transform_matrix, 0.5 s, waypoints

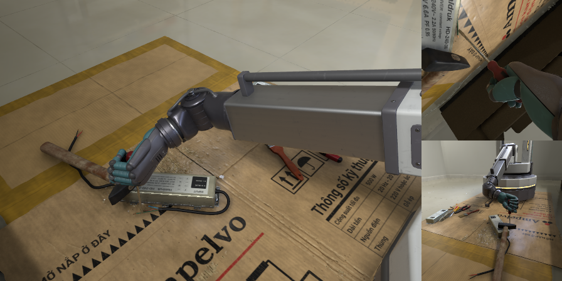R 792 258 158, 76 64 -15, -64 67 -38, 0, tips 28 67 97, 17 35 71, 5 29 74, -8 26 69, -19 29 65. Camera 325 434 655, 51 -53 -68, -72 -69 0
matrix: 0.142 -0.639 0.756 0.792 -0.377 0.671 0.638 0.258 -0.915 -0.375 -0.146 0.158; gripper: 0.000; thumb: 0.028 0.067 0.097; index: 0.017 0.035 0.071; middle: 0.005 0.029 0.074; ring: -0.008 0.026 0.069; little: -0.019 0.029 0.065

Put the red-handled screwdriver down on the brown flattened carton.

matrix: 0.112 -0.651 0.751 0.791 -0.367 0.675 0.640 0.261 -0.923 -0.347 -0.164 0.146; thumb: 0.026 0.081 0.084; index: 0.019 0.031 0.074; middle: 0.005 0.028 0.074; little: -0.018 0.029 0.065
